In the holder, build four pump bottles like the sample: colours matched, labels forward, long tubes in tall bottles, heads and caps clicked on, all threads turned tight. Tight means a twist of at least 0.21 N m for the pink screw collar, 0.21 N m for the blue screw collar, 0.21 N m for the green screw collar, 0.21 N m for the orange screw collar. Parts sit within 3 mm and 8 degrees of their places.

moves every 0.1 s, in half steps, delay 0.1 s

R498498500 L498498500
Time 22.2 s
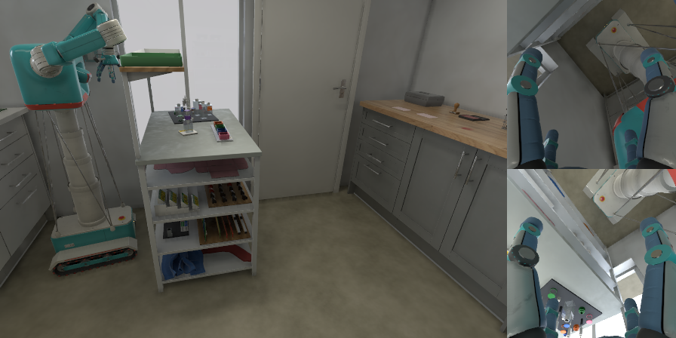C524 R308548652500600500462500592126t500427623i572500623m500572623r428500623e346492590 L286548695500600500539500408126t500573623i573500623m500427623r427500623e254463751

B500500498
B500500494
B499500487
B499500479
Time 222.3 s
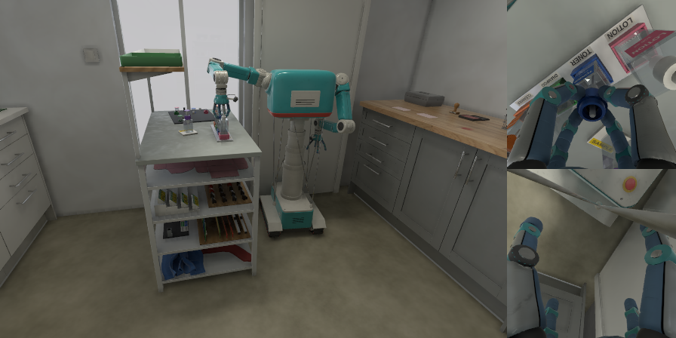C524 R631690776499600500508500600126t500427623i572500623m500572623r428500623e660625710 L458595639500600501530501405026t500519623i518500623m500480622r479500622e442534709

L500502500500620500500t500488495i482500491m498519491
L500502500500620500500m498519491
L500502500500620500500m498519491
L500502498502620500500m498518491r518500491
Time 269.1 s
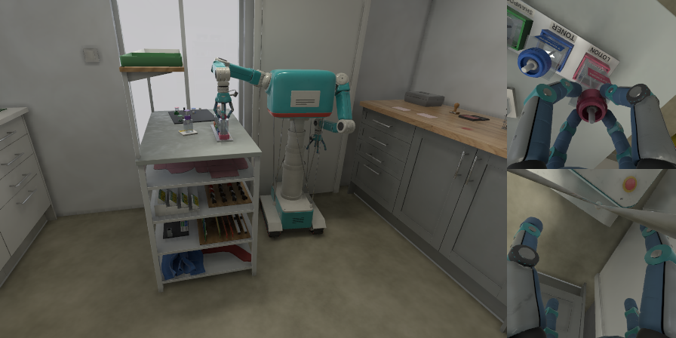C524 R631690776499600500508500600126t500427623i572500623m500572623r428500623e660625710 L464589621501600500600499510031t500521623i523500623m500477623r477500623e452533692

Lt500490495i487500494m500514494r513500494
L500498500t500488494i484500493m500517492r516500493
L500498500500506500500t500490496i488500495m500513494r512500495
L500498500500530500500t500490496i488500495m500514494r513500495
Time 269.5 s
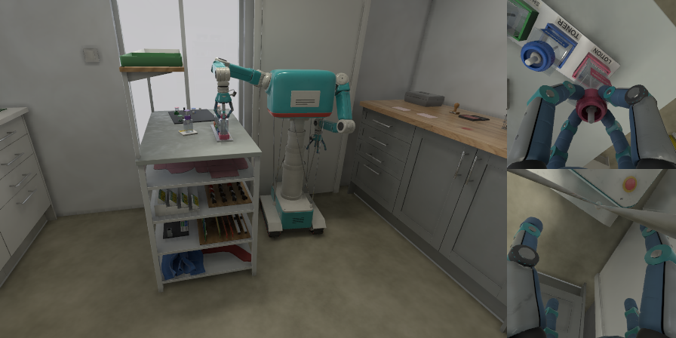C524 R631690776499600500508500600126t500427623i572500623m500572623r428500623e660625710 L463589621501600500599499512027t500519623i519500622m500479623r479500622e452533692

L500498500500558502500t500490495i487500494m500515493r513500494
L500498500500584502500i488500494
L500498500500600500500m500514494r512500495e504490500
L500498500500608500500
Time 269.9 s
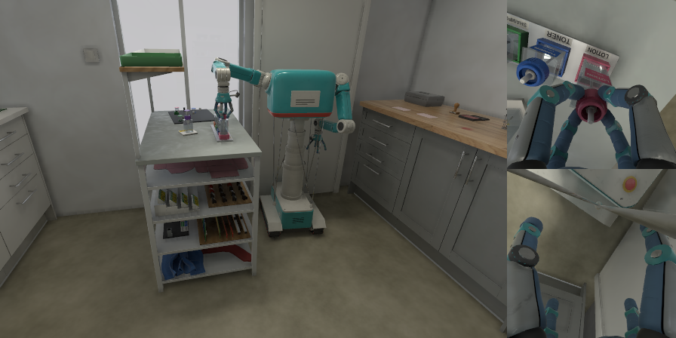C524 R631690776499600500508500600126t500427623i572500623m500572623r428500623e660625710 L463589620500600500596500473027t500519623i519500622m500479623r479500622e453533692

L500498500500610500500t500489495i486500494m500516493r514500494
L500498500500608500500i486500493m500517492r515500493
L500498502500608500500
L502498502500610500500
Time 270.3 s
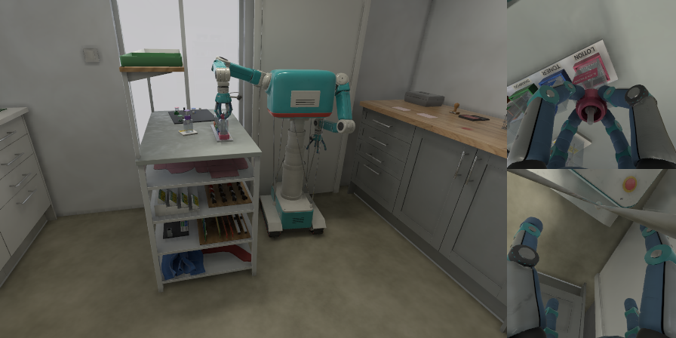C524 R631690776499600500508500600126t500427623i572500623m500572623r428500623e660625710 L463589620500600500548500412027t500519623i519500622m500479623r479500622e453532692

L500498502500610500500
L500498500500610500500
L500498500500610502500
L500498500500608502500
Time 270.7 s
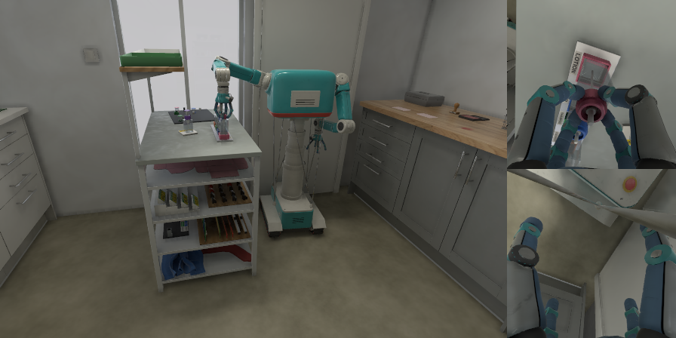C524 R631690776499600500508500600126t500427623i572500623m500572623r428500623e660625710 L463590620501600500469500405027t500519623i519500622m500479623r479500622e453531692

L500498500500608500500
L502500502500610500500
L502500502500608500500
L500498502500594500500
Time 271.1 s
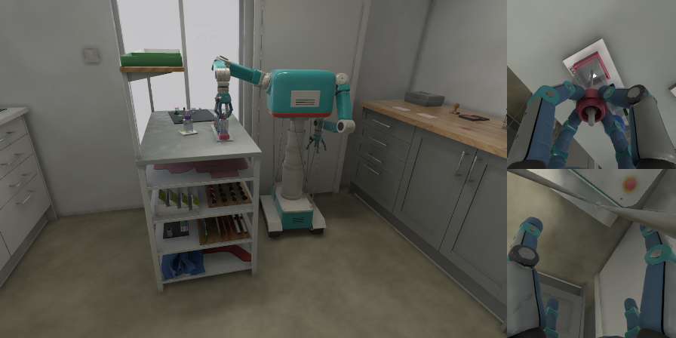C524 R631690776499600500508500600126t500427623i572500623m500572623r428500623e660625710 L463590620500600500410500457026t500519623i519500622m500479623r479500622e453531692

L500500500500574500500t500487494i483500492m500520490r518500492
L500500500500542500500t500485492i481500490m500522488r520500490
L502498500500516500500t500483491i479500489m500524486r522500488
hold
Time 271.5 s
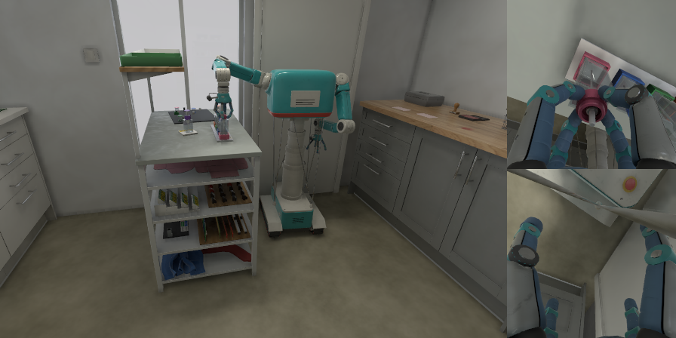C524 R631690776499600500508500600126t500427623i572500623m500572623r428500623e660625710 L463590620500600500400500509026t500519622i519500622m500479622r479500622e454530692

hold
L502498500500518498500i479500488r523500488
L500498500500530498500
L500498500500524500500
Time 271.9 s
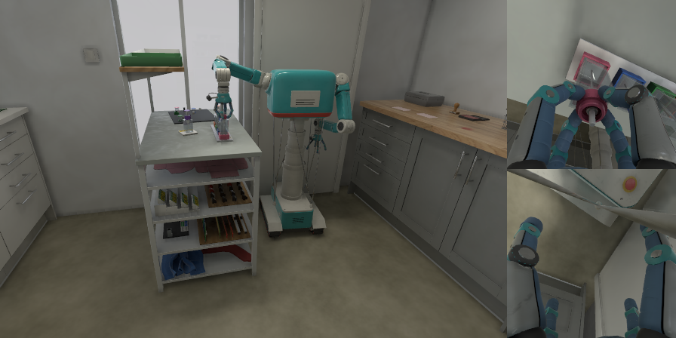C524 R631690776499600500508500600126t500427623i572500623m500572623r428500623e660625710 L463590620500600500401500515026t500519622i519500622m500479622r479500622e454530692

Lm500525486
L502498500i478500488
hold
Lt500487493i483500492m500519490r518500491
L502498500500500500500t500495498i494500498m500507497r507500498
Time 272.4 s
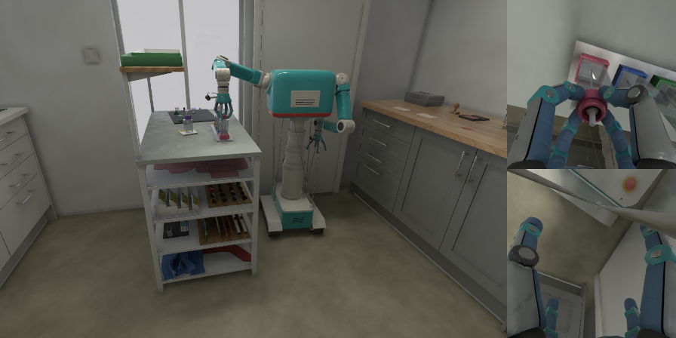C524 R631690776499600500508500600126t500427623i572500623m500572623r428500623e660625710 L463590620500600500403500523026t500519622i519500622m500479622r479500622e454530692

L502498500500496500500t500501500i501500500m500499500r499500500
L500498500500496498500t500502500i502500500m500498500r498500500
Lt500503500i503500500m500497500r497500500
Lt500504500i504500500m500496500r496500500
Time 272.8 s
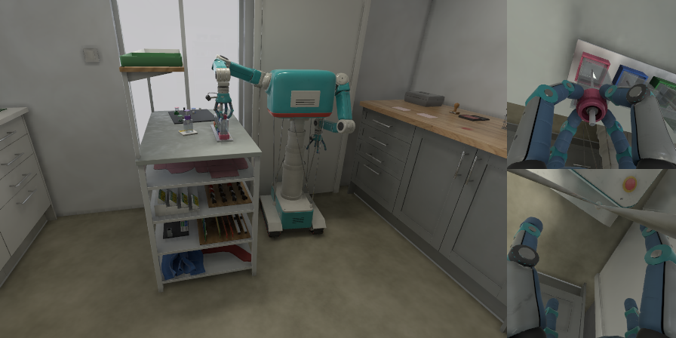C524 R631690776499600500508500600126t500427623i572500623m500572623r428500623e660625710 L464590620501600500402501520031t500522623i521500622m500477623r477500622e454530692

L500494502t500509500i508500500m500493500r492500500
L500474502r494500500
L495450506500498500500i505500501r496500501
L482438520500488500500i503500501
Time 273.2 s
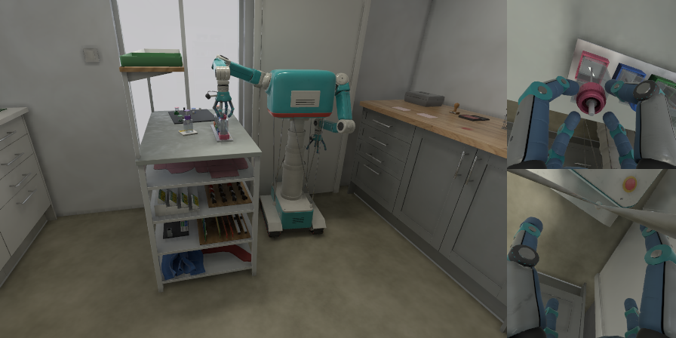C524 R631690776499600500508500600126t500427623i572500623m500572623r428500623e660625710 L463586621501600500402501521045t500530623i528500622m500471623r471500622e454530693

L466438539500476500500
L448448563500460500500
L434462582500448498500i501500500
L427482591500442500500m500499500
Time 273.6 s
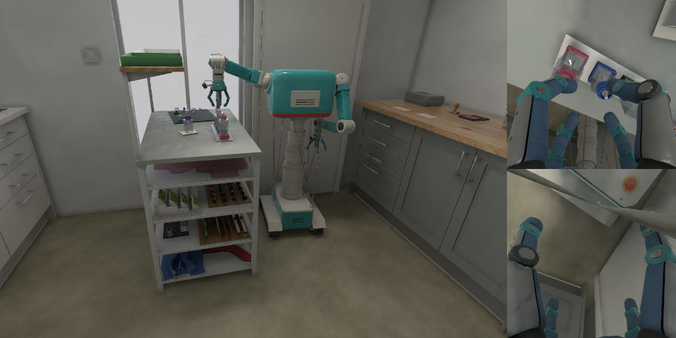C524 R631690776499600500508500600126t500427623i572500623m500572623r428500623e660625710 L455575631501600500400501498047t500531623i530500623m500470623r470500623e449527701

L426498595500440500500
L428510596500440502500
L429516594500438502500
L429522594502438502500
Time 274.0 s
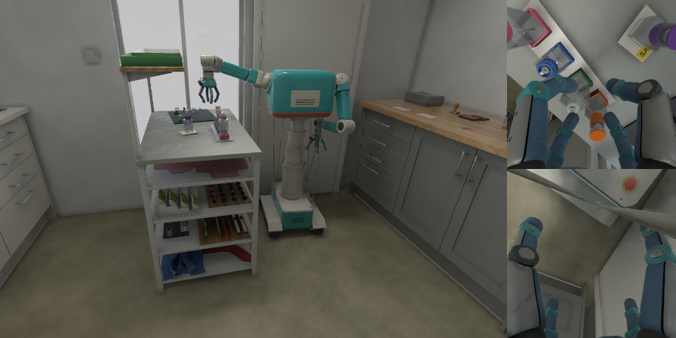C524 R631690776499600500508500600126t500427623i572500623m500572623r428500623e660625710 L437576654500600499413500450048t500531623i531500623m500469623r470500623e438533727

L429526594502438502500e482536587
L429528594502438502500
L429530592502438500500
L431530594502438500500
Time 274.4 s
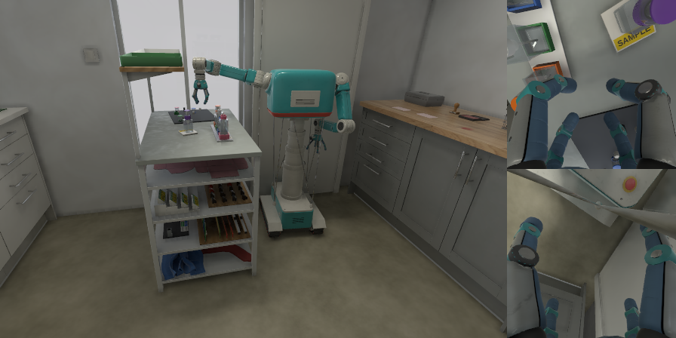C524 R631690776499600500508500600126t500427623i572500623m500572623r428500623e660625710 L423581672499600499440499420048t500531623i531500623m500469623r470500623e435538741

L431530592502436502500
L429532592502436502500
L429532592502436500500
L431532592502436500500
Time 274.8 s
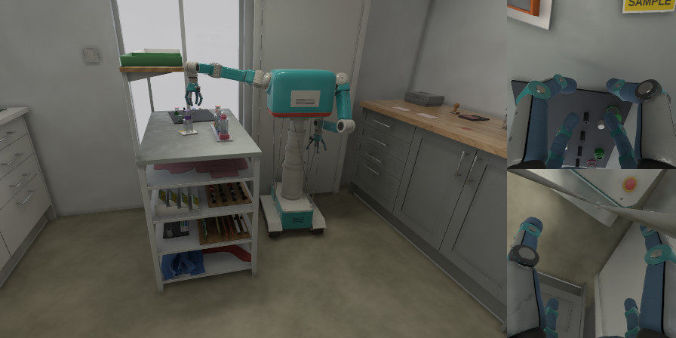C524 R631690776499600500508500600126t500427623i572500623m500572623r428500623e660625710 L408588692498600500482499402048t500531623i531500623m500469623r470500623e436544757

L431532592500436500500e513530550
L429532592500436500500
L429532592502436500500
L431530592502436500500
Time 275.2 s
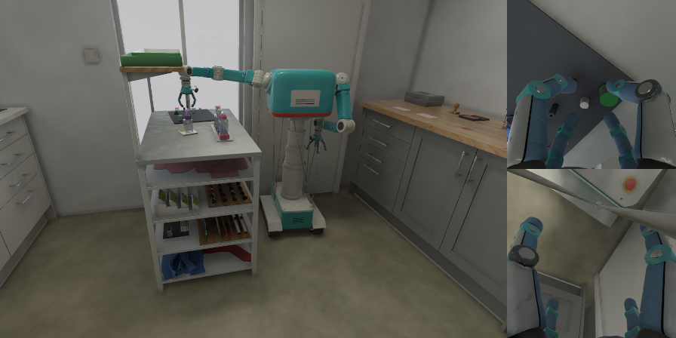C524 R631690776499600500508500600126t500427623i572500623m500572623r428500623e660625710 L392596712499600499529499404048t500531623i531500623m500469623r470500623e439550767

L431530592502438500500
L431530592502438500500
L431530592502438500500
L431528590500438500500
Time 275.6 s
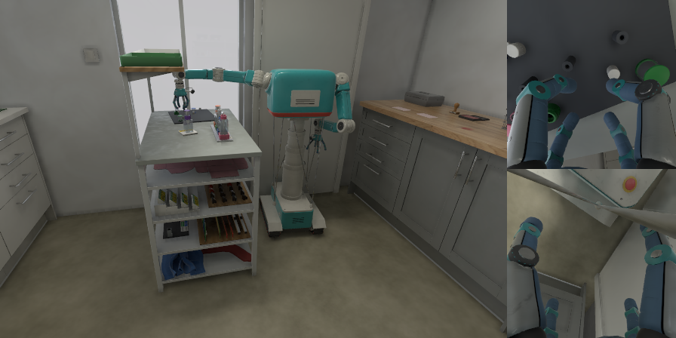C524 R631690776499600500508500600126t500427623i572500623m500572623r428500623e660625710 L377603733499600499568500427048t500531623i531500623m500469623r470500623e440552770

L434526584500442500500
L447520567502454500500
L463514549502466500500
L481504526
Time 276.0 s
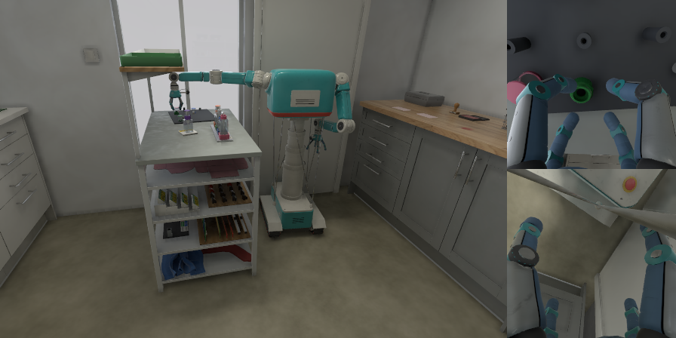C524 R631690776499600500508500600126t500427623i572500623m500572623r428500623e660625710 L365609749500600499590499457048t500531623i531500623m500469623r470500623e437555762

L493500507500494500500
hold
hold
hold
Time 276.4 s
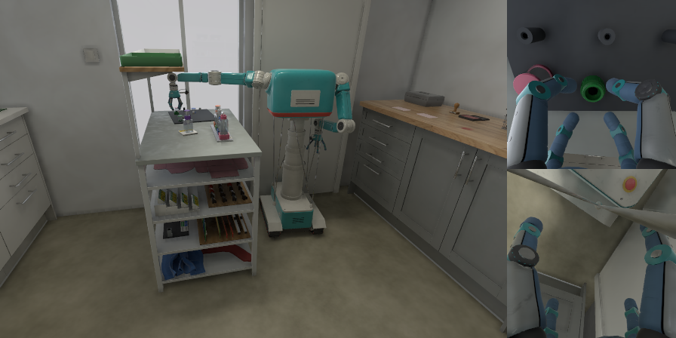C524 R631690776499600500508500600126t500427623i572500623m500572623r428500623e660625710 L363609751500600499593499462048t500531623i531500623m500469623r470500623e435556756

hold
L502512500
L502526498
L504534498
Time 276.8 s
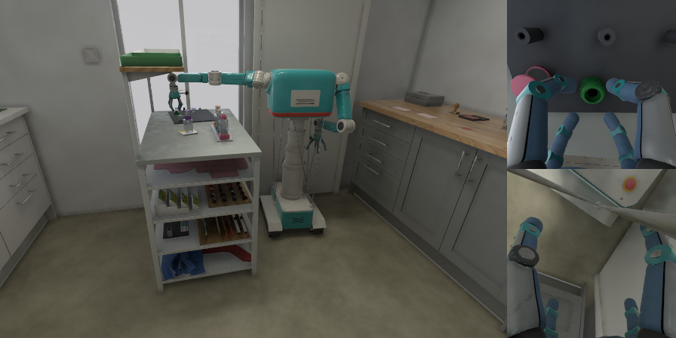C524 R631690776499600500508500600126t500427623i572500623m500572623r428500623e660625710 L363611751500600499593500462048t500531623i531500623m500469623r470500623e435557757

L504530498
L502516500
L500504500t500497500i496500500m500503500r505500500
Lt500496500i495500500m500504500
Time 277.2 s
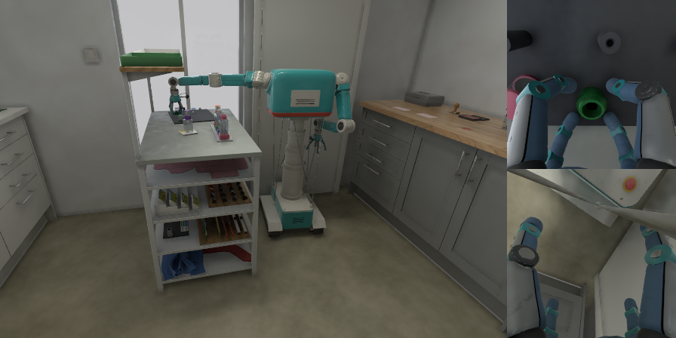C524 R631690776499600500508500600126t500427623i572500623m500572623r428500623e660625710 L364617751500600499593499462047t500530623i530500623m500470623r470500623e436560758

L500498498t500496500r506500499
Lt500496500i495500500m500504500r506500499
Lt500496500i495500500m500504500r505500500
Lt500496500i495500500m500504500r504500500
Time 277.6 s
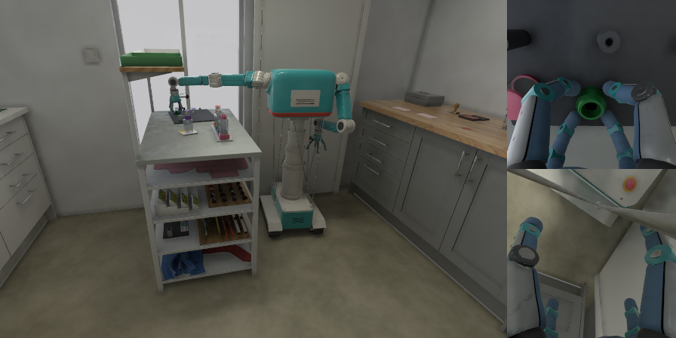C524 R631690776499600500508500600126t500427623i572500623m500572623r428500623e660625710 L364617751500600499593499462038t500526623i525500623m500474623r476500623e436560758

Lt500496500i495500500m500504500r504500500
Lt500496500i495500500m500504500r505500500
Lt500496500i500500499m500504500r499500500
Lt500498500i500500499m500502500
Lt500495497i488500495m500509496r511500495
Lt500488494i478500490m500518491r521500490
